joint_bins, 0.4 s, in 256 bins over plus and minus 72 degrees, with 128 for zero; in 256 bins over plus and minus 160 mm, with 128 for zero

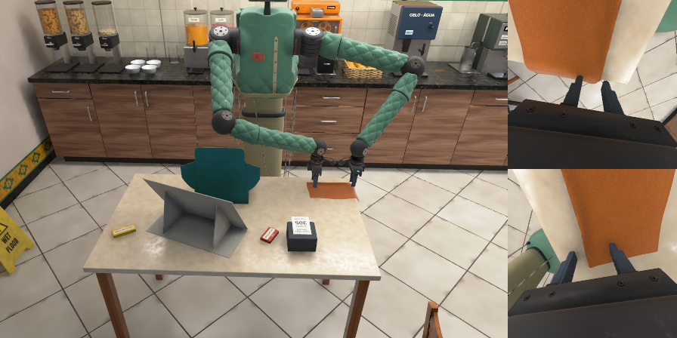R joints 63 -1 -110 91 61 -73 12, 497 272 22, 0 0 -100, 100 -2 0, 60. L joints 72 72 -121 113 60 -49 -38, 500 477 23, 0 0 -100, -100 2 0, 35. Torso joints 905. Base. Camera 2132 -43 1136, -84 -1 -54, -1 100 1

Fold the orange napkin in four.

132 130 131 135 130 124 130 139 132 134 131 132 134 125 124 81 128 128 128 128
